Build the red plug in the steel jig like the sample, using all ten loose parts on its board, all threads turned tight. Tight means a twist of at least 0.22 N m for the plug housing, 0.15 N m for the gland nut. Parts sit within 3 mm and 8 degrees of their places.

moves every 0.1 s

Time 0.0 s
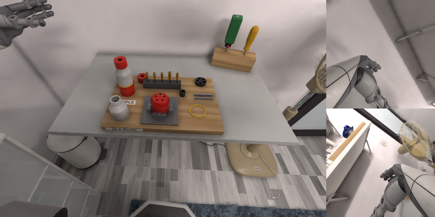C550 R550493349458499591588522541104t509490633i525612635m507613635r489613631e629494277 L413534368594490534534503406104t509510633i525388635m507387635r489387631e346533245

R501501499 L501500499
R502503495
R503506490
R504509482
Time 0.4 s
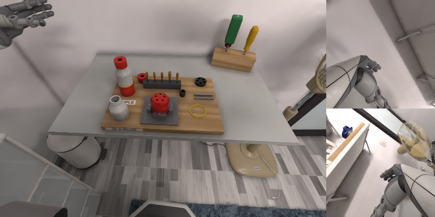C550 R551495347458499591588522541104t509490633i525612635m507613635r489613631e630495276 L413534368594490534534503406104t509510633i525388635m507387635r489387631e346533245

R504513476
R504513476
R504511480
R503507488
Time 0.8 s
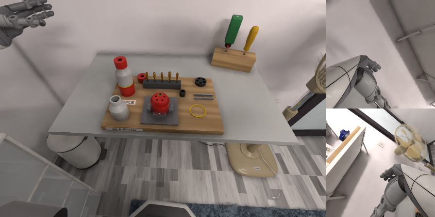C550 R552499338458499591588522541104t509490633i525612635m507613635r489613631e632495273 L413534368594490534534503406104t509510633i525388635m507387635r489387631e346533245

hold
R501502498
hold
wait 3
R501501497
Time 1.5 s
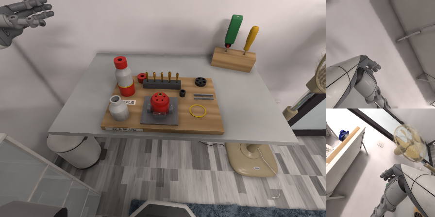C550 R552500338458499591588522541104t509490633i525612635m507613635r489613631e632495272 L413534368594490534534503406104t509510633i525388635m507387635r489387631e346533245

hold
hold
hold
R502500499
R502498499 L500501499
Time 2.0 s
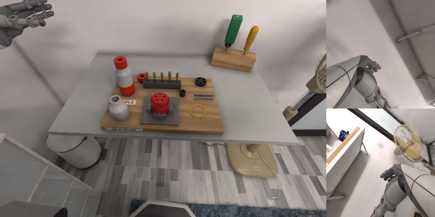C550 R553500337458499591588522541104t509490633i525612635m507613635r489613631e632495272 L413534368594490534534503406104t509510633i525388635m507387635r489387631e346533245

R501495499e500492498 Le500494502
R501491498e499487499 Le500489503
R501487498e500484500 L501501499e500484504
R501485499e500483500 Le500482504
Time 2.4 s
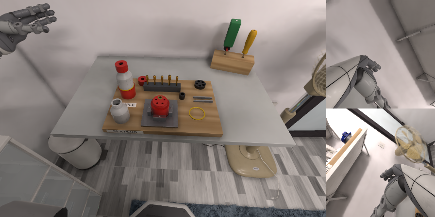C550 R553500337458499591588522541104t509490633i525612635m507613635r489613631e632495272 L413538368594490534534503406104t509510633i525388635m507387635r489387631e346534246

R501482499e500480500 Le501479505
R501480499e500479500 Le501476506
R501480498e500479500 Le502474507
R501481498e500479500 Le502472508
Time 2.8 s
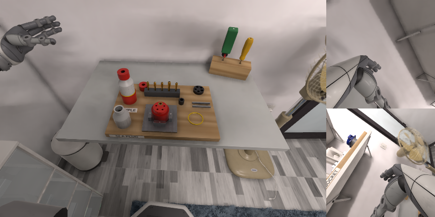C550 R553500337458499591588522541104t509490633i525612635m507613635r489613631e632496272 L413548368594490534534503406104t509510633i525388635m507387635r489387631e346534248

R501482498e500480500 Le503472509
R501484499e500483500 L501500499e503473509
R501487499e500486500 Le503477509
R501491499e500490499 L501500499e503482507
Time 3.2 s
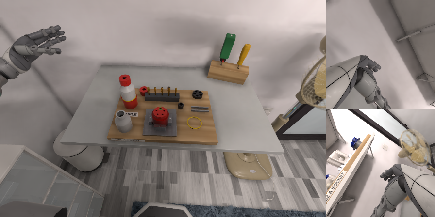C550 R553500337458499591588522541104t509490633i525612635m507613635r489613631e632495272 L413554368594490534534503406104t509510633i525388635m507387635r489387631e347531252

R501495498e500494499 Le502488504
L501500499
hold
hold
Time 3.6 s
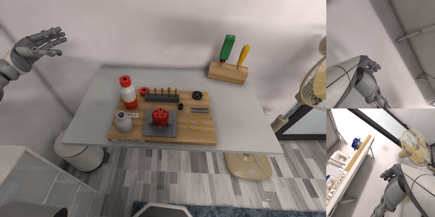C550 R553500337458499591588522541104t509490633i525612635m507613635r489613631e632495272 L413555368594490534534503406104t509510633i525388635m507387635r489387631e348529253

L502506502
L501513506e524449539
L501519510
L504525512
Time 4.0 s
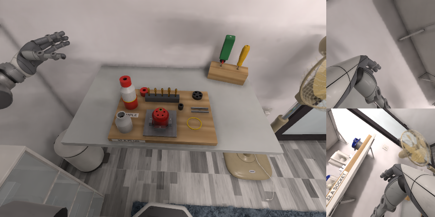C550 R553500337458499591589522541104t509490633i525612635m507613635r489613631e632495272 L413561371594490534534503406104t509510633i525388635m507387635r489387631e355514266

L505525511
L503521508
L501512503
R500500498
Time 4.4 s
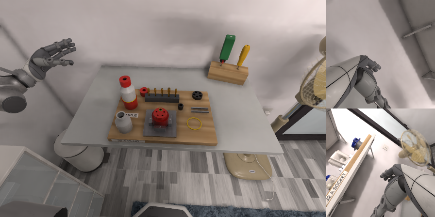C550 R553500337458499591588522541104t509490633i525612635m507613635r489613631e632495271 L414568374594490534534503406104t509510633i525388635m507387635r489387631e363510280

hold
hold
hold
hold
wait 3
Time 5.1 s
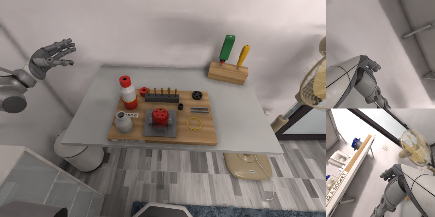C550 R553500337458499591588522541104t509490633i525612635m507613635r489613631e632495271 L414568374593490534534503406104t509510633i525388635m507387635r489387631e363510280

R501500498
R501498498 L501497499e501495500
R501493498e500492500 L501493499e501491500
R501488499e500487500 L501488499e501486500
R501484499e500483500 L500484498e500482500
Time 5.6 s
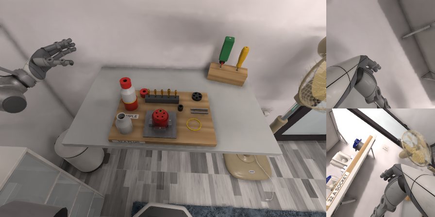C550 R553500337458499591588522541104t509490633i525612635m507613635r489613631e632495271 L414568374593490534534503406104t509510633i525388635m507387635r489387631e363510280

R500480498e500479500 L501479499e501478500
R500477498e500477500 L501476499e499476497
R501474498e500477499 L501473499e498476494
R501474499e500477499 L500473499e498476495
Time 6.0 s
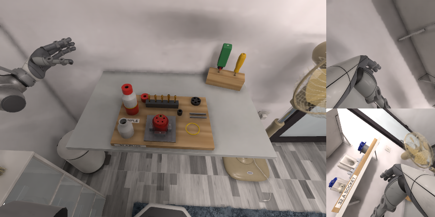C550 R553499337458499591588522541104t509490633i525612635m507613635r489613631e632493271 L414567374593490534534503406104t509510633i525388635m507387635r489387631e363509279

R501477498e500477499 L501476498e500476498
R501479499e500478500 L501479499e501477501
R501479499e500478500 L501479499e501477500
R501479499e500478500 L501478499e500477499
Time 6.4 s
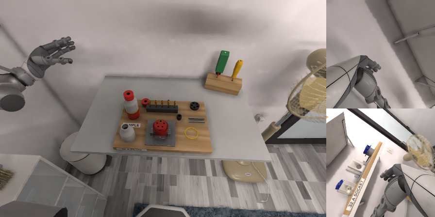C550 R553498337458499591588522541104t509490633i525612635m507613635r489613631e632493271 L414566374593490534535503406104t509510633i525388635m507387635r489387631e363508279

R501480498e500478500 L501479499e500478500
R501479498e500478500 L501478499e500477500
R501477498e500478500 L501477499e500476499
R501478498e500478500 L501478499e501476500
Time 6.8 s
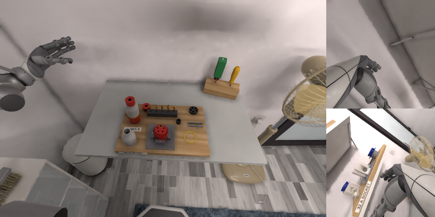C550 R553498337458499591588522541104t509490633i525612635m507613635r489613631e632494271 L414566374593490534534503406104t509510633i525388635m507387635r489387631e363510278

R501480498e500478501 L501480498e501477501
R501479499e500477500 L501479498e501477501
R500477499e500477500 L501477499e500476499
R501479498e500478500 L501478499e500477499
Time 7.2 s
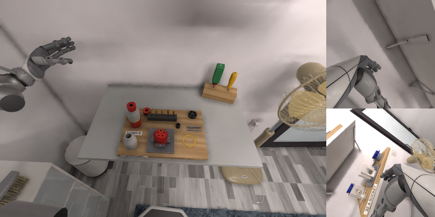C550 R553498337458499591588522541104t509490633i525612635m507613635r489613631e632494271 L414566374594490534534503406104t509510633i525388635m507387635r489387631e363510278

R501479498e500478500 L500478499e500477500
R501478498e500477500 L501477499e500476500
R501478498e500477500 L501477499e501476500
R501479498e500478500 L501478498e501477500
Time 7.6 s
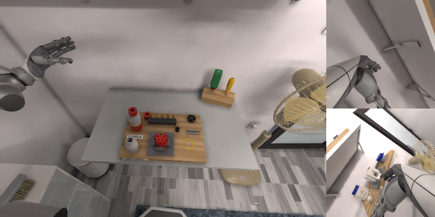C550 R553498337458499591588522541104t509490633i525612635m507613635r489613631e632493271 L414566374594490534534503406104t509510633i525388635m507387635r489387631e363509278

R501480499e500479500 L501480498e501478500
R501480499e500479500 L501480499e501478501
R501479498e500478500 L501479499e500478500
R501478498e500477500 L501477499e500477499
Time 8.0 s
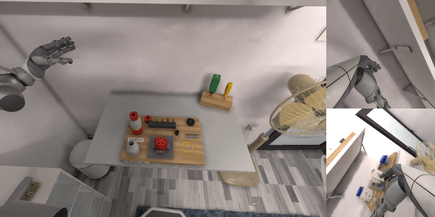C550 R553498337458499591588522541104t509490633i525612635m507613635r489613631e632494271 L414566374593490534534503406104t509510633i525388635m507387635r489387631e363510278

R501478498e500477500 L501477498e500476499
R501479498e500478501 L501478498e501476501
R501482498e500478501 L501481499e502477504
R501485499e500479502 L501485499e504478506
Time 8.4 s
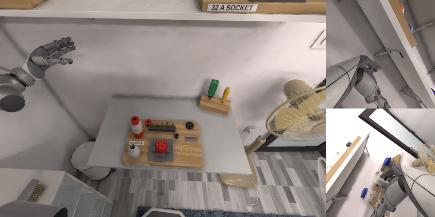C550 R553499337458499591588522541104t509490633i525612635m507613635r489613631e632494271 L414566374593490534534503406104t509510633i525388635m507387635r489387631e363510279

R501489499e500485501 L501489499e503484504
Re500492501 L501495499e501492501
R501499498 Le500498499
hold
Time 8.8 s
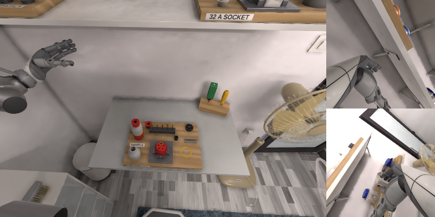C550 R553500337458499591588522541104t509490633i525612635m507613635r489613631e632495271 L414568374594490534534503406104t509510633i525388635m507387635r489387631e363510280

hold
hold
R501500498
Rm500499500
Ri498500500m499487501r500493501
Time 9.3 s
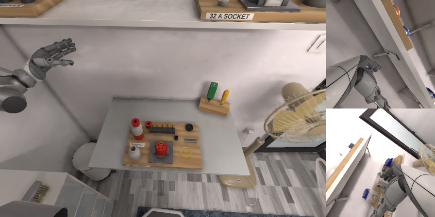C550 R553500337458499591588522541104t509490633i525612635m507612635r489613631e632495271 L414568374593490534534503406104t509510633i525388635m507387635r489387631e363510280

Ri495500500m498454486r499465497
Ri493500499m499444464r500436470
Ri494500499m501456452r500443450
Rm501482466r503473449
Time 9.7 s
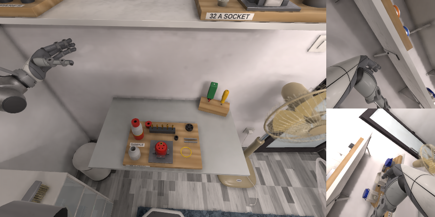C550 R553500337458499591588522541075t509490633i517612634m506549593r489544591e632495271 L414568374593490534534503406104t509510633i525388635m507387635r489387631e363510280

Rr501495471
Rm501498493
Rm501500495r500500497
R501502499t501504501i500493502
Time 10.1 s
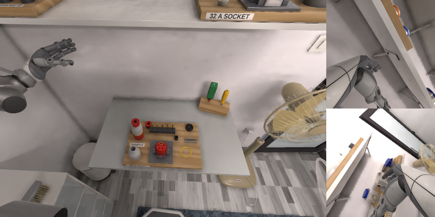C550 R553500337458499591588522541074t509490633i516612634m507547582r489543572e632495271 L414568374593490534534503406104t509510633i525388635m507387635r489387631e363510280

R501510500497499502500t501507501i500489502
R502520502492499505500t502510500i500487501
R503533503487498508500t502510500i500489500
R503544504483498511500t502509500i500497500 L501500499
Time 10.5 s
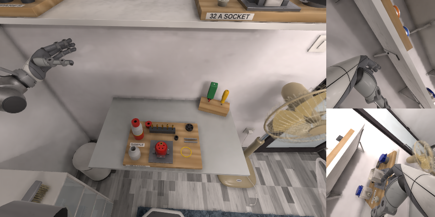C550 R553510339456507590585534539053t511503634i517596636m507548580r489543572e634497272 L414568374593490534534503406104t509510633i525388635m507387635r489387631e364510280

R502552502480497514500t501504500i500498500
R501554500479498516500t500501500e510517499
R499554496478498517500t500509500i500489500m500499498r500501498e510517498
R497554492476499518500t500501500i499500500m500499500r500500499e510518498
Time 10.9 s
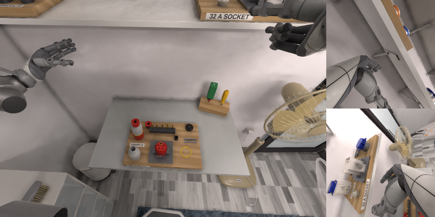C550 R552529339451521585575559529047t511507634i517592636m507547580r489543571e637505272 L414568374594490534534503406104t509510633i525388635m507387635r489387631e363510280

R494554489475500521500t500507500i500495500m499500500e510520498
R492553486474501523500t500497500i500504500r500500501
R489550483473503525500
R487547481473505527500
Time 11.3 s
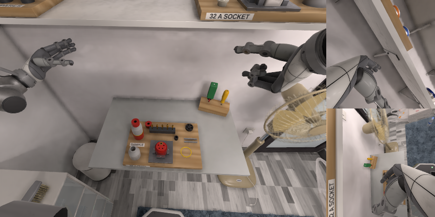C550 R549551334444533576552585501046t512508634i516593636m506547580r489543571e641513272 L414568374594490534534503406104t509510633i525388635m507387635r489387631e363510280

R484542480473507529500
R483536481473508529500
R482530483473510529500
R482525485474511529500
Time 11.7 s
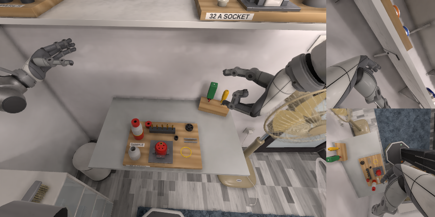C550 R541568325439538569508590457047t511507634i516594636m506547580r489544572e645523271 L414568374594490534534503406104t509510633i525388635m507387635r489387631e363510280

R482520489475513529500e507521496
R483516493476515529500
R484512498476516529500
R486511502476517528500
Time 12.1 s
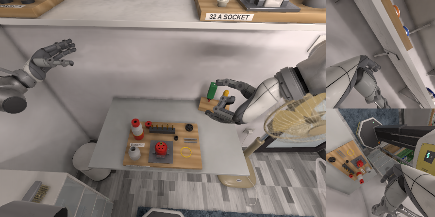C550 R534573323439538569469569435047t511507634i516594636m506547580r489544572e647533270 L414568374594490534534503406104t509510633i525388635m507387635r489387631e363510280

R489510508477519527500
R491510513478521527500
R494511517478522527500
R497513520478523526500
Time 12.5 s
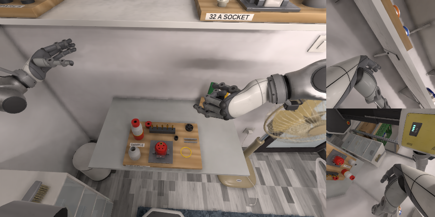C550 R530578330446541574427521435047t511507634i516594636m506547580r489544572e649544269 L414568374594490534534503406104t509510633i525388635m507387635r489387631e363510280

R501516524479524524500
R504519526480525523500
R508524528480527522500
R510529529479528522500
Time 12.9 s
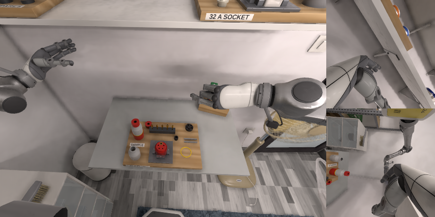C550 R533587341460550577408479466047t511507634i516594636m506547580r489544572e649557268 L414568374594490534534503406104t509510633i525388635m507387635r489387631e363510280

R513534528479529521500
R515539527480529519500
R516544524481529517500
R515548521481529516500
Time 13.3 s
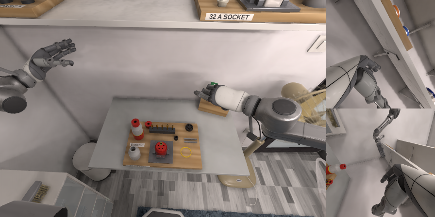C550 R539601351474562573412453508047t511507634i516594636m506547580r489544572e647571267 L414568374594490534534503406104t509510633i525388635m507387635r489387631e363510280

R514550516482528514500
R513551511483527512500
R511553506483527510500
R508554501483526509500e485530507
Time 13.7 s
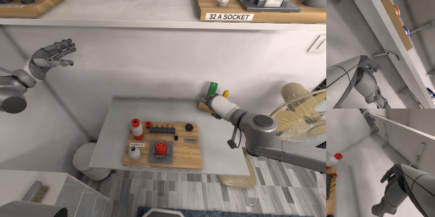C550 R545625356489579560436448557047t511507634i516594636m506547580r489544572e642586267 L414568374594490534534503406104t509510633i525388635m507387635r489387631e363510280

R504554496482526508500e482530509
R501554493482526507500
R495552488481525506500
R490551483481524505500
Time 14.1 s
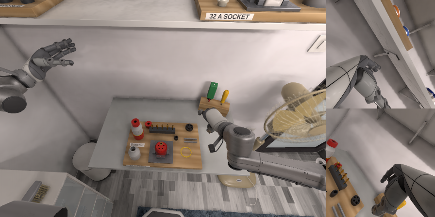C550 R546645353497591542463460584047t511507634i516594636m506547580r489544572e634600268 L414568374593490534535503406104t509510633i525388635m507387635r489387631e363510280

R483546478480523504500e467536512
R478542475480522503500e464534513
R472534473481520503500e461532514
R470526473482517503500
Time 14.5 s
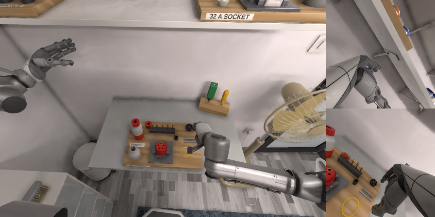C550 R537664341501599513496487599047t511507634i516594636m506547580r489544572e620614271 L414568374593490534535503406104t509510633i525388635m507387635r489387631e363510280

R474515478485513502500
R481508485490508501500
R490503492495504500500
hold
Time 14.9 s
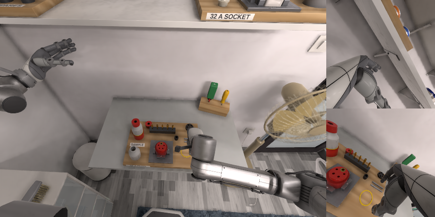C550 R530667335500600500507500600047t511507634i516594636m506547580r489544572e610622273 L414568374593490534534503406104t509510633i525388635m507387635r489387631e364510280

hold
hold
hold
hold
R500501500
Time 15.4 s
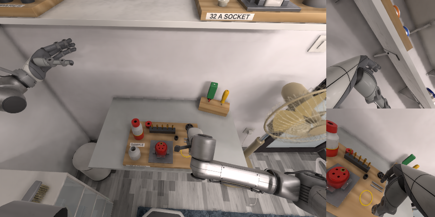C550 R530667335500600500507500600047t511507634i516594636m506547580r489544572e610622274 L414568374593490534534503406104t509510633i525388635m507387635r489387631e364510280

hold
hold
R501502500t500499500i500502500
R501509502t500502500i500498500
R500517505t501503500
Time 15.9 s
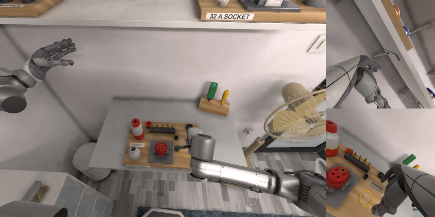C550 R530668336500600500507500600048t511507634i516595636m506547580r489544572e609622274 L414568374593490534534503406104t509510633i525388635m507387635r489387631e364510280

R500529505e496504499
R500537504t501503500i500497500e495505496
R501536502t501503500i500497500e495506495
R501527500i500497500e496505495
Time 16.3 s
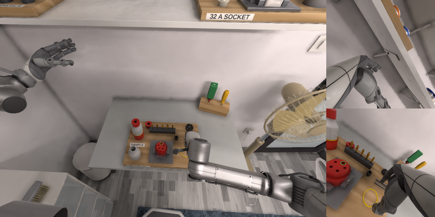C550 R530679338500600500507500600042t512511634i516591636m506547580r489544572e607624272 L414568374593490534534503406104t509510633i525388635m507387635r489387631e364510280

R501515499t501503500i500497500 L501500498
Rt500506500i500493500m501500499r500500499
Rt500499500i500500499m501500500r501500500
Rt500498500i500500499r501500500
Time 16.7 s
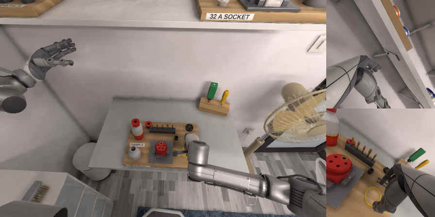C550 R530684338500600500507500600035t513515634i516585636m507547579r489544571e606625271 L414568374593490534534503406104t509510633i525388635m507387635r489387631e364510280

R501502499t500499500i500502500m500500501r500500501
R501507499r499500500
R501513498i500501500
R501516498
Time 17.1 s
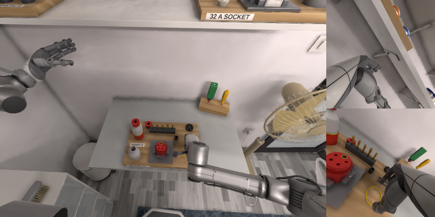C550 R530686338500600500507500600037t513514634i516587635m507547580r489544572e606626270 L414568374593490534534503406104t509510633i525388635m507387635r489387631e364510280

R501517499
R500515499
R501512499
hold
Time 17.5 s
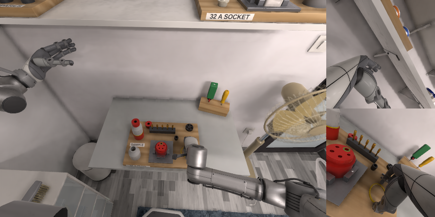C550 R530692338500600500507500600038t513514634i516588635m507547580r489544571e604628269 L414568374593490534534503406104t509510633i525388635m507387635r489387631e364510280

hold
R501502499t500502500i500496500
Rt500508499i501490499m500500497r500500498
Rt501515498i502483498r500500497
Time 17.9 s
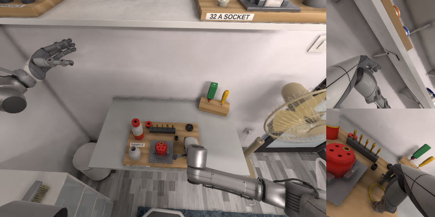C550 R530693338500600500507500600031t513517634i517581635m507547579r489544570e604628269 L414568374593490534534503406104t509510633i525388635m507387635r489387631e364510280

Rt501516498i502484498m500500496r500500497
Rt501513498i501487498m500500497r500500497
Rt500514498m500500497r500500497
Rt500514498m500500497r500500497
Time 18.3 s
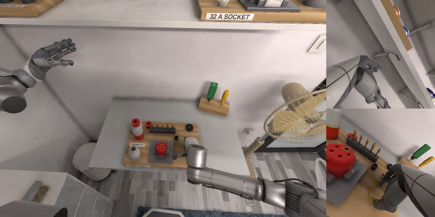C550 R530693338500600500507500600026t514521634i517578635m507547574r489544566e604628269 L414568374593490534534503406104t509510633i525388635m507387635r489387631e364510280

Rt501513498m500500497r500501497
Rt501513498m500500497r500501497
R501501499t501513498m500500497r500501497
R501494499t501513498m500500497r500501497e504496505
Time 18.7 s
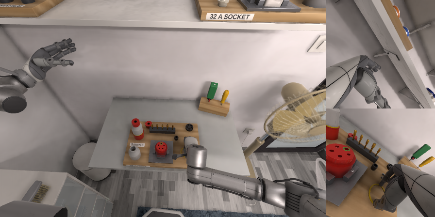C550 R530693338500600500507500600026t514521634i517578635m507547570r489545562e604628269 L414568374593490534534503406104t509510633i525388635m507387635r489387631e364510280

R499485499500499500500t501513498m500501497e506493508
R494472499500496500500t500513498r500501499e507490512
R486463499500493500500t500513497r500501499e504489517
R476461500500491500500t500513497e497490522
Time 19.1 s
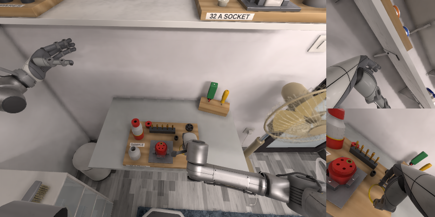C550 R526680338500600500500500600026t514521634i517578635m507548568r489546560e606625273 L414567374593490534534503406104t509510633i525388635m507387635r489387631e363510280

R467464501500490500500t500513497e489492526
R459472501500489500500t500513498e479495528
R455481501500490500500t500513498e473498528
R454491500500490501500t500513498e469500524
